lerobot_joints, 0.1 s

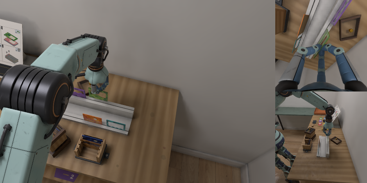R joints -5 40 73 -1 59 2, 595 54 961, 1 0 -100, 100 6 1, 0, tips 0 -8 146, 5 4 146, -5 4 146. Torso joints 285. Base. Camera 97 -197 1701, 59 9 -80, 28 -95 10
{"j1.pos": -5.2, "j2.pos": 40.2, "j3.pos": 73.0, "j4.pos": -1.0, "j5.pos": 59.1, "j6.pos": 2.3, "grip.pos": 0, "thumb_x.pos": 0.0, "thumb_y.pos": -7.7, "thumb_z.pos": 146.3, "index_x.pos": 5.4, "index_y.pos": 4.1, "index_z.pos": 145.7, "middle_x.pos": -4.7, "middle_y.pos": 4.2, "middle_z.pos": 146.0, "t1.pos": 284.6, "forward.pos": 0.0, "left.pos": 0.0, "turn_left.pos": 0.0}

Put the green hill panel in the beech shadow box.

{"j1.pos": -5.0, "j2.pos": 33.6, "j3.pos": 82.3, "j4.pos": -1.6, "j5.pos": 56.8, "j6.pos": 2.5, "grip.pos": 22, "thumb_x.pos": 0.0, "thumb_y.pos": 17.4, "thumb_z.pos": 129.2, "index_x.pos": -22.2, "index_y.pos": -13.0, "index_z.pos": 120.1, "middle_x.pos": 24.1, "middle_y.pos": -13.4, "middle_z.pos": 119.9, "t1.pos": 284.6, "forward.pos": 0.0, "left.pos": 0.0, "turn_left.pos": 0.0}
